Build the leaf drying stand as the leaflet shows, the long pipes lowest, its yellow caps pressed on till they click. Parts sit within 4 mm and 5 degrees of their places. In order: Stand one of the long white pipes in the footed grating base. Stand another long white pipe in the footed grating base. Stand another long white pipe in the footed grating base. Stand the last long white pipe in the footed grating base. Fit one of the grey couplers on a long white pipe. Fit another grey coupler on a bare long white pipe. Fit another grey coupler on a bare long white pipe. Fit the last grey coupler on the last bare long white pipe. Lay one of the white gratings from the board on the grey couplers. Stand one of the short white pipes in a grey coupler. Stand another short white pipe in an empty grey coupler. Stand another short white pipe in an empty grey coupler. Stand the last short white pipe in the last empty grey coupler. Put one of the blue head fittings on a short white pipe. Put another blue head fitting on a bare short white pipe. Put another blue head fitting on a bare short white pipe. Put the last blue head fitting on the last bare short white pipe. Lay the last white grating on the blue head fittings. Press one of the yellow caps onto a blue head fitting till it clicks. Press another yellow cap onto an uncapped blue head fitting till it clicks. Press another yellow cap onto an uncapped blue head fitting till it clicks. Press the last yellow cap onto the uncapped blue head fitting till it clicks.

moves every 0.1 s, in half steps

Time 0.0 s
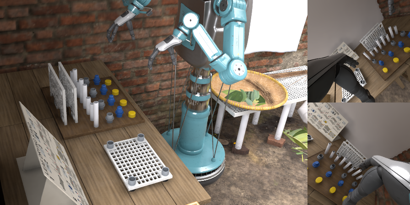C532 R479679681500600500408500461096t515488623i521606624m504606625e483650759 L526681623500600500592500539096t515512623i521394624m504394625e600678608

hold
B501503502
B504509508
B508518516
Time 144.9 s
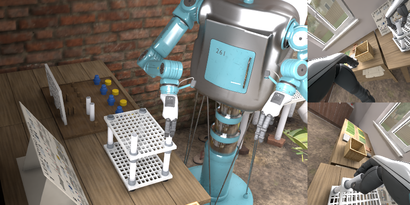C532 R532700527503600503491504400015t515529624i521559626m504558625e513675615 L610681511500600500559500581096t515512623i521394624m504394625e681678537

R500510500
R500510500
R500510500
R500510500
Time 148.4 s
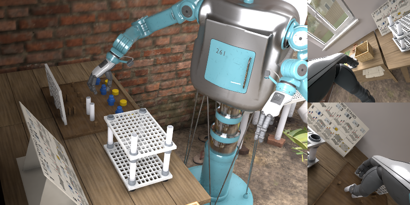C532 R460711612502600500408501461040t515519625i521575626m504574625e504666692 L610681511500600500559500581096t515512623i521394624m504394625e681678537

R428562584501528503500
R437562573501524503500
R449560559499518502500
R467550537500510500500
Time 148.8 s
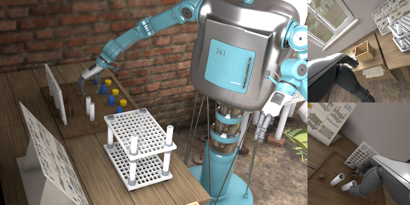C532 R446724628501600499403501478040t515519625i521575626m504574625e509668696 L610681511500600500559500581096t515512623i521394624m504394625e681678537

R486536518502504501500
R495518504
hold
hold
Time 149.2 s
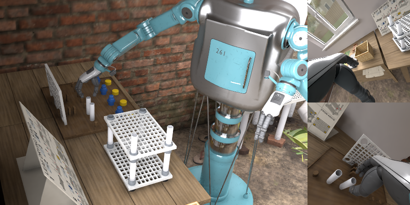C532 R444729631500600500402500479040t515519625i521575626m504574625e510670695 L610681511500600500559500581096t515512623i521394624m504394625e681678537

hold
R501510498t500506500i500494500m500495500
R501524498
R500540500t500506500i500493500m500495500
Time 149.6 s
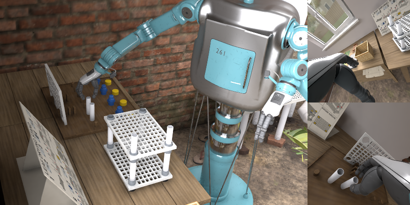C532 R444732630501600500402501479031t515524625i521569626m504570625e510671695 L610681511500600500559500581096t515512623i521394624m504394625e681678537

R500548500t500505500i500493500m500495500
R502544501t500505500i500493500m500495500
R500530500t500505500i500493500m500495500
Rt500505500i500493500m500495500
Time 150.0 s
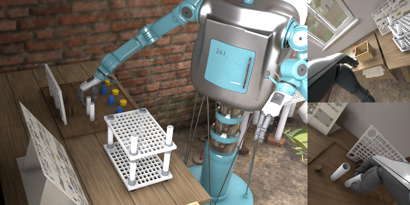C532 R444740630501600500402501479018t515529625i521561626m504564625e512675692 L610681511500600500559500581096t515512623i521394624m504394625e681678537

R500504500t500505500i500493500m500495500
Rt500501500i500498499m500495500
Rt500503499i499496499m500499500
Rt501508498i499494498m500499499
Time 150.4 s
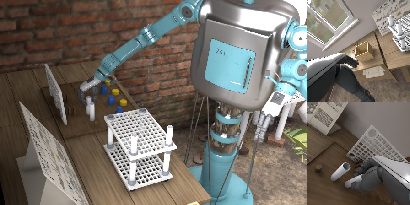C532 R444740630500600500402500479015t515530625i521558626m504561626e512675692 L610681511500600500559500581096t515512623i521394624m504394625e681678537

Rt501511497i499492498
Rm500498498
R500492500e493490505
R500480500
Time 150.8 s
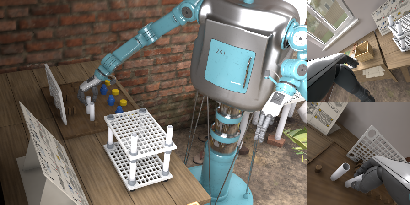C532 R444739630500600500402500479013t515531625i521558626m504561625e512674692 L610681511500600500559500581096t515512623i521394624m504394625e681678537

R500454500500498500500
R504426497500494500500
R513406489500488500500
R527398474500482500500
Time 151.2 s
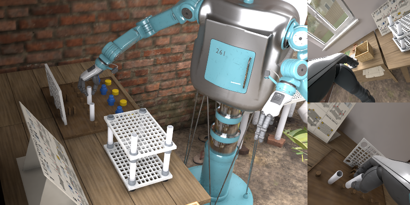C532 R446723629500600500404500474013t515531625i521558626m504561625e509667697 L610681511500600500559500581096t515512623i521394624m504394625e681678537

R546400456501478498500
R564408439503476499500
R575420427503472499500e465468484
R578430417503468499500
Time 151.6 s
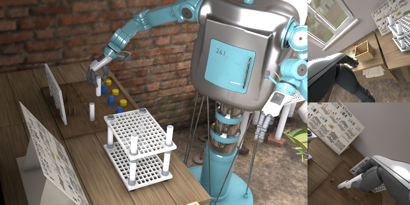C532 R460705615500600502410500456013t515531624i521558626m504561625e503660697 L610681511500600500559500581096t515512623i521394624m504394625e681678537

R579440411501462498500
R579446406500458500500
R585454407500452500500
R594462412501448498500
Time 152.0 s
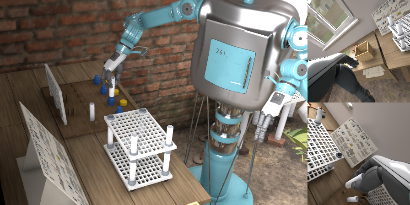C532 R477694596499600503429501430013t515531624i521558626m504561625e496659686 L610681511500600500559500581096t515512623i521394624m504394625e681678537

R604472419501448498500
R613480431501450498500
R611494444501458498500
R599508458500468500500
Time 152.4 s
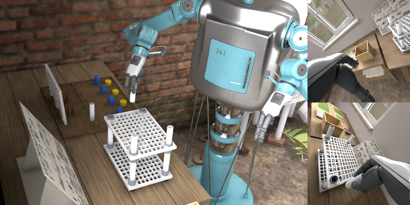C532 R500691582498600503456502410013t515531624i521558626m504561625e494667671 L610681511500600500559500581096t515512623i521394624m504394625e681678537

R574520471500480500500
R542526484
R517522493
R505512498
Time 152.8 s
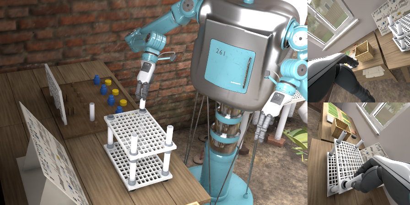C532 R508695579497600503461502408013t515531624i521558626m504561625e497672665 L610681511500600500559500581096t515512623i521394624m504394625e681678537

hold
hold
R500502500499500497500
R499504502496500495500t500509498i500492497m501498500
R498506504492500494500
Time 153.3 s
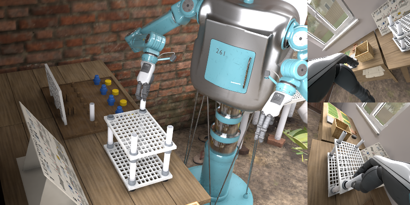C532 R508696579499600502461502408013t515531625i521558626m504561625e497673667 L610681511500600500559500581096t515512623i521394624m504394625e681678537

R499508502493500496500
R499510502
R500510500
R500510500
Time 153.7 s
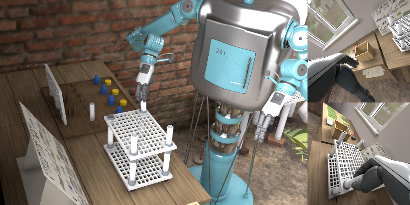C532 R508698579501600499461499408013t513531625i522557626m505562625e498673670 L610681511500600500559500581096t515512623i521394624m504394625e681678537

R500512500
R500514500
R500512500t503510497i499494498
R502510501
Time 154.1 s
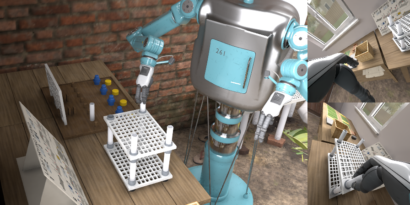C532 R508700579501600499461499408013t513531625i522557626m505562625e499673670 L610681511500600500559500581096t515512623i521394624m504394625e681678537

R502510501
R500510500
R500510500
R500510500
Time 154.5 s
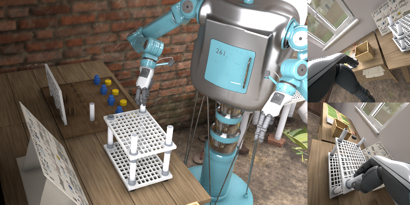C532 R508702579501600499461499408013t514531624i521557626m505562625e499674671 L610681511500600500559500581096t515512623i521394624m504394625e681678537

hold
R500504500
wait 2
Rt502507498i500495498
R499502502t501502500i500498500m500499500
Rt500499500i500501500m500501500
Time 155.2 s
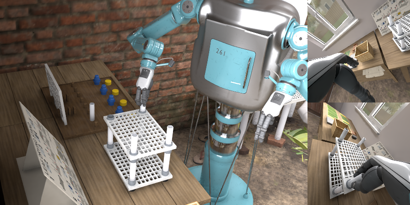C532 R508703579501600499461499408015t515530624i522558626m505562625e500674671 L610681511500600500559500581096t515512623i521394624m504394625e681678537

R500500500t500499500m500502500
R500500500t500498500i500502500m500502500
R500496500t500498500i500503500m500503500
R500484500t500495500i500507500m500505500
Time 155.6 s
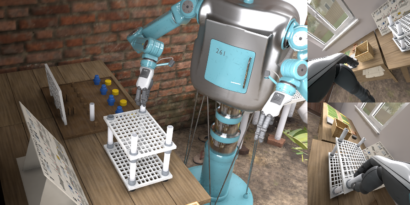C532 R508702579501600499461499408020t514528624i522561626m504565625e499674671 L610681511500600500559500581096t515512623i521394624m504394625e681678537

R500470500t500490500i499514499m500510500
R497454501i499513499
R492442502500502500500t501495500
R473448508500508500500i500503500
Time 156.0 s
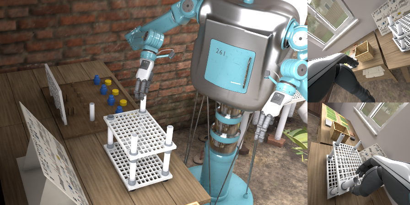C532 R507692580501600499460499408040t515519625i521575625m504574625e497671668 L610681511500600500559500581096t515512623i521394624m504394625e681678537

R449464516500514500500
R418484527500522500500
R398502539500530500500
R392520549501536498500
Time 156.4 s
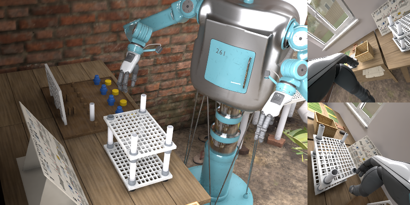C532 R489690587501600499444499417040t515519625i521575625m504574625e494665675 L610681511500600500559500581096t515512623i521394624m504394625e681678537

R395536557502540501500
R405552565502542501500
R414562568501542503500
R421568569501542503500
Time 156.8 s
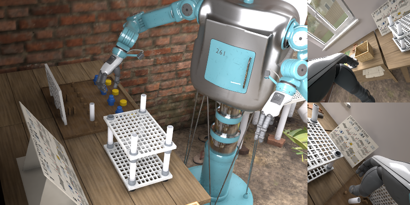C532 R469701600501600499422500437040t515519625i521575625m504574625e497660688 L610681511500600500559500581096t515512623i521394624m504394625e681678537

R423574568502542501500
R427580565502538501500
R433584562502534501500
R446582551502528501500
